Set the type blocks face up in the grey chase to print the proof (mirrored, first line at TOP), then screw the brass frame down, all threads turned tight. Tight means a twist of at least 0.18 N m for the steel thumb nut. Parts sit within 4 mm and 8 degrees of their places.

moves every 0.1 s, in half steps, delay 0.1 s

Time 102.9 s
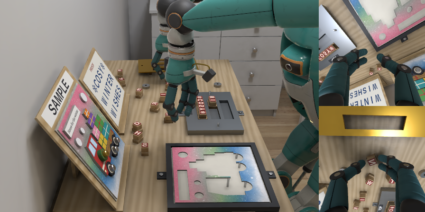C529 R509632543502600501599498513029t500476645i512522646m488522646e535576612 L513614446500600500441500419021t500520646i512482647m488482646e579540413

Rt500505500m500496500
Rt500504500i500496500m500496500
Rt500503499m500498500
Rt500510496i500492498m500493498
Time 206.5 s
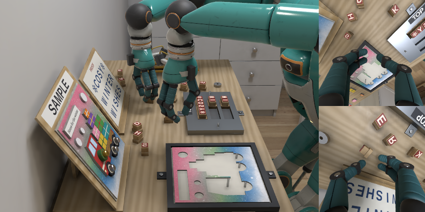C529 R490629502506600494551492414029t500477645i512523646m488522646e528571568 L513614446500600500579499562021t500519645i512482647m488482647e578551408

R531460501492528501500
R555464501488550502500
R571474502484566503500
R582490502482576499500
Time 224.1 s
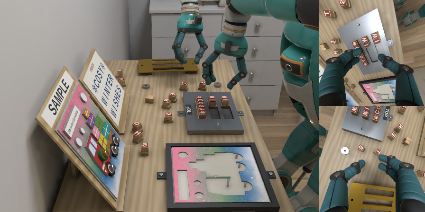C529 R523616536500591458416477450030t500476646i512523647m488523647e548565631 L546614490496600501591504458035t500523646i512474647m488468647e572541419

R469500471514422534500e459508448 Lt500497499i500502499m500502499e497496507
R467500471514422532500e460508446 Lt500491497i500508498m500504498
R466498469513422530500e465502447 Lt500499500i500501500m500502500
R469502471515418528500 Lt500497499i500504499m500506499
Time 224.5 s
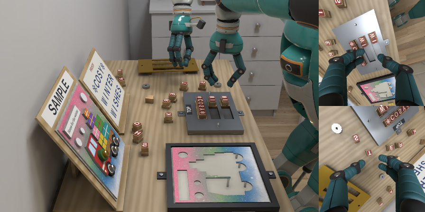C529 R516617530500595468466470411030t500476646i512523647m488523647e539566620 L546614490500600500591500458025t500518644i512479646m488474646e572541421

R469500471515418526500 Lt500506502i500499501m500504501
R468500469514418524500
R466498469514418522500
R467498471514416520500 Lt500502500
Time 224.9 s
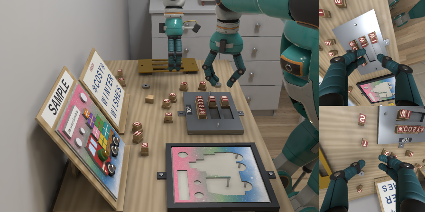C529 R510617525500597477521477405030t500476646i512523647m488523647e533568607 L546614490500600500591500458028t500523646i512478646m488477647e572541421

R469500471513416518500e482494444
R469500471513418516500
R468500469515416514500
R466502469514414512500
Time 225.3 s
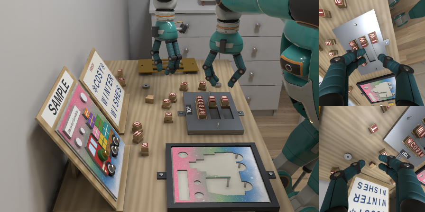C529 R503616519500599487575491434030t500476646i512523647m488523647e529567594 L546614490500600500591500458029t500524645i512478647m488478647e572541421

R467500471514416510500
R469502473514418508500
R473516474513426504500e496498442
R478530479511442502500
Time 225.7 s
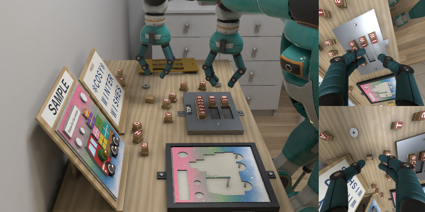C529 R495618512500600498600500496030t500476646i512523647m488523647e528567580 L546614490500600500591500458029t500524645i512478647m488478647e572541421

R488532490505468503500
R495528497502486502500
R500518500
hold
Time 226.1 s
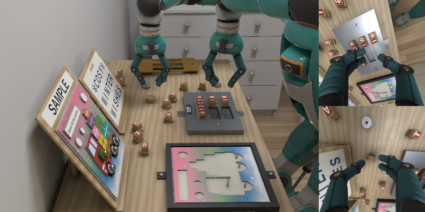C529 R494624510499600501599501512030t500476646i512523647m488523647e527570577 L546614490500600501591500458029t500524645i512478647m488478647e572541420

hold
hold
hold
R498518498500500498500
R496534499499502496500
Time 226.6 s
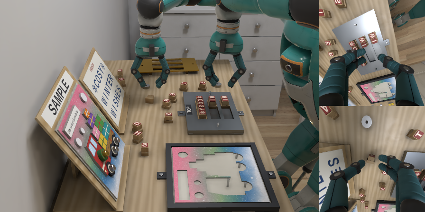C529 R494625510500600500599500512030t500476646i512523647m488523647e527571577 L546614490500600501591500458029t500524645i512478647m488478647e572541420

R496542499499502496500 L500500500
R498538498
R500532498
R500522500
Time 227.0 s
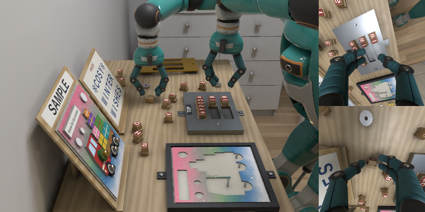C529 R493633510501600500599499511030t500476646i512523647m488523647e527575576 L546614490500600501591500458029t500524645i512478647m488478647e572541420

R500512500
hold
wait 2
Rt500506500i500495500m500495500
hold
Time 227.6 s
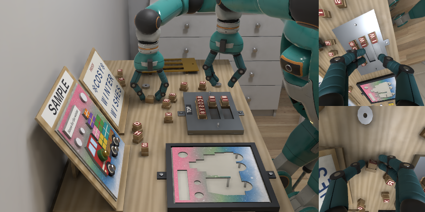C529 R493635510501600500599499511029t500477646i512523647m488522647e527576576 L546614490500600501591500458029t500524645i512478647m488478647e572541420

Rt500506500i500495500m500495500
Rt500501500i500498500m500498500
Rt500507498i500495499m500495499
Rt500502500i500497500m500497500
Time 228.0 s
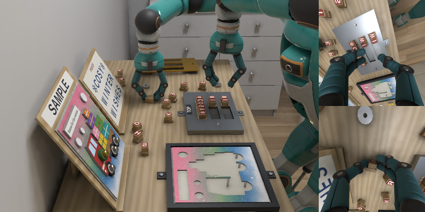C529 R493635510501600500599499511018t500482645i512518646m488518646e527576576 L546614490500600501591500458029t500524645i512478647m488478647e572541420

R500490500t500506498i500496499m500496499
R500470500t500509497i500494498m500493498
R500452500498504498500i500495498
R500440502495510497500t500506498i500497499e501468504
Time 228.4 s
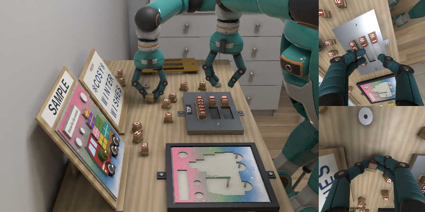C529 R493629510502600499599499510011t500487645i512512645m488517647e527574576 L546614490500600501591500458029t500524645i512478647m488478647e572541420

R500446502491522495500t500503499i500500501m500494498e502472514
R500468502486538492500t500501500i500502501m500495499e502490524
R499488504482548487500t500500501i500503501m500496499e499506531
R499498504481550485500
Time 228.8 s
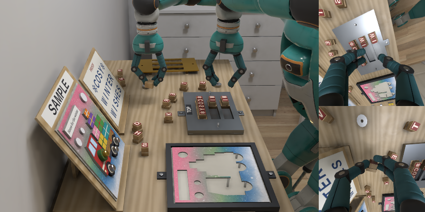C529 R493621510505599491599494489012t500486645i512512645m488517647e527571581 L546614490500600501591500458029t500524645i512478647m488478647e572541420

R501498504481550483500t500500499i500502501m500497499
R500500502482550481500t500501499
R498502502484550478500i500502500m500498499
R499500504484550476500t500501500i500501500
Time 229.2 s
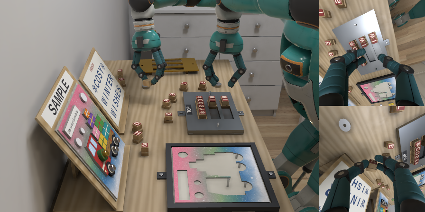C529 R493621510511596474587478455014t500484645i512515646m488517647e528574588 L546614490500600501591500458029t500524645i512478647m488478647e572541420

R501502504484548476500
R501500504485548474500e505512532
R500500502487546470500
R499502504486546468500
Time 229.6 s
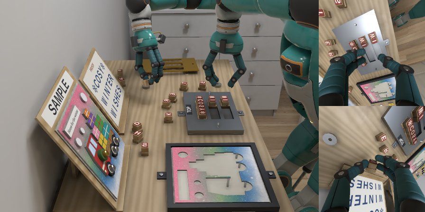C529 R493621511518588457555455430015t500484646i512515646m488517647e529578594 L546613490500600501591500458029t500524645i512478647m488478647e572541420

R498504502488544467500
R499502504490542465500t500501500
R501500504490542463500
R501502504489542461500m500499500
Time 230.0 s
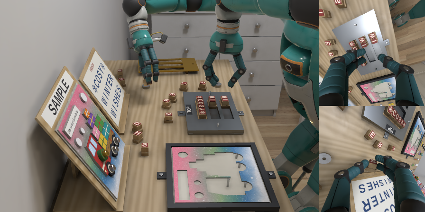C529 R493621511523580445520441422015t500484646i512515646m488517647e530583599 L546614490500600501591500458029t500524645i512478647m488478647e572541420

R500502502489538461500i500501500e507514519
R498502502491538459500
R500502502493536459500
R500504502492534455500
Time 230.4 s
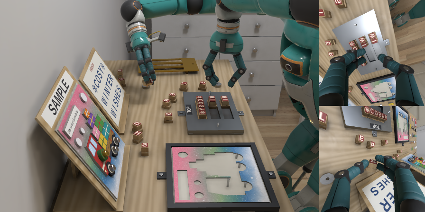C529 R493621511527568432478436427016t500484646i512516646m488517647e532586603 L546614490500600501591500458029t500524645i512478647m488478647e572541421

R500502502492532455500
R500502502492530453500
R501502504494528452500
R500502502494528450500e506516509
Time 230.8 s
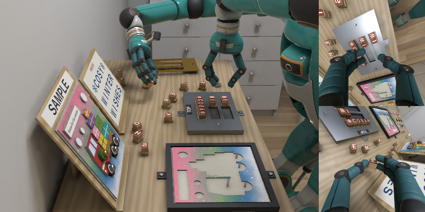C529 R494621512531553421437449441016t500484646i512516646m488517647e533591605 L546614490500600501591500458029t500524645i512478647m488478647e572541421

R500510502494524454500
R498528502496518462500
R500540500498510474500
R500542500498504488500
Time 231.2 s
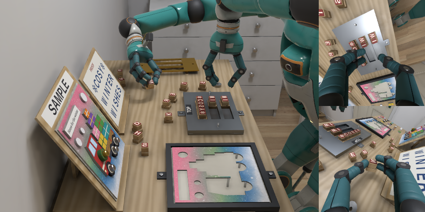C529 R494625512533542415418467452016t500484646i512516646m488517647e534597606 L546614490500600501591500458029t500524645i512478647m488478647e572541421

R500536500
R500528500
R500516500
hold
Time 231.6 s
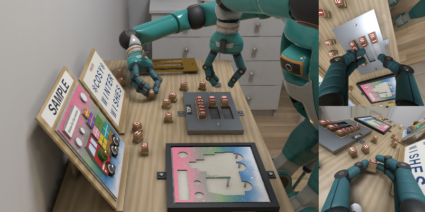C529 R494632512533540415417469453016t500484646i512516646m488517647e535600604 L546614490500600501591500458029t500524645i512478647m488478647e572541421

hold
hold
Rm500499500
Rt500501500m500499500
Rt500498500i500502500m500502500
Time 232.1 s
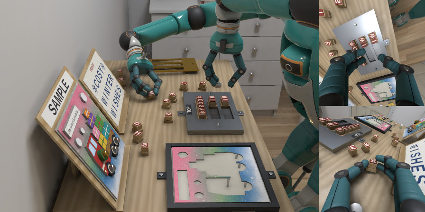C529 R494632512533540415417469453016t500484646i512516646m488518647e535600605 L546614490500600501591500458029t500524645i512478647m488478647e572541421

Rt500497500i500503500m500503500
Rt500495500i500505500m500505500
Rt500491500i500508500m500507500
Ri500506500m500505499
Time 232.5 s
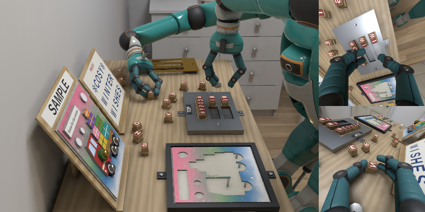C529 R494632512533540415417469453026t500479646i512521646m488522647e535600605 L546614490500600501591500458029t500524645i512478647m488478647e572541421

hold
hold
hold
R500490500
R500470500
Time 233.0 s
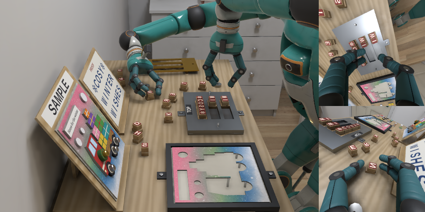C529 R494631512533540415417469453034t500474646i512525646m488525646e535600605 L546614490500600501591500458029t500524645i512478647m488478647e572541421

R500452500504500501500e494464511
R502444498513500506500
R502454498524500510500
R502476498535500512500
